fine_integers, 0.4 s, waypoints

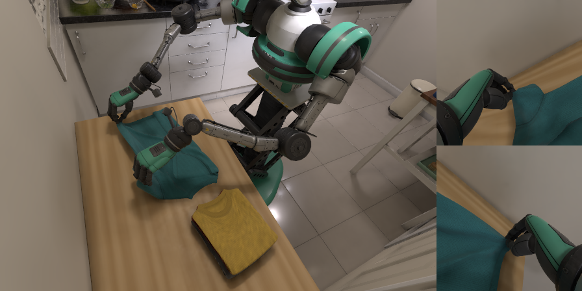R 654 -191 837, 28 4 -96, 96 2 29, 0, tips 12 47 121, 17 59 126, 4 56 126, -12 50 122, -27 51 110. L 677 120 879, 30 2 -95, -95 -4 -30, 0, tips 15 -52 120, 24 -57 126, 4 -48 122, -12 -49 122, -27 -51 109. Base. Camera 749 517 1485, -43 -49 -76, -82 56 11
65421,-19085,83746,20567,21041,3384,0,1236,4707,12111,1679,5861,12585,386,5589,12583,-1242,4990,12167,-2727,5149,10954,67683,11993,87904,-20977,20062,-3080,0,1506,-5165,11975,2432,-5670,12569,369,-4839,12246,-1232,-4898,12178,-2716,-5071,10946,0,0,0

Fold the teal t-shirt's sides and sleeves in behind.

66493,-18907,82770,20949,21460,2597,0,1873,7019,10882,1944,3758,11689,473,4550,12052,-1243,4984,12168,-2718,5146,10954,70705,12182,85446,-21278,20326,-2629,0,1920,-7051,10814,1994,-3823,11757,430,-4452,12050,-1233,-4894,12179,-2707,-5070,10947,2,4,3
